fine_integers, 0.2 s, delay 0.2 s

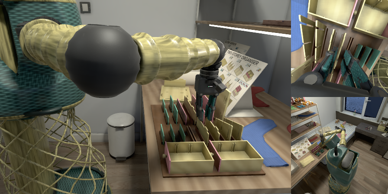R 646 -371 115, 0 -1 -100, -99 13 0, 22. Base. Camera 299 -1028 460, 17 91 -37, 98 -18 1
64592,-37081,11529,20706,-23589,92,2200,0,0,0

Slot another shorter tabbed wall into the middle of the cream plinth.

64571,-37214,10341,20688,-23581,140,2200,-2,0,-6
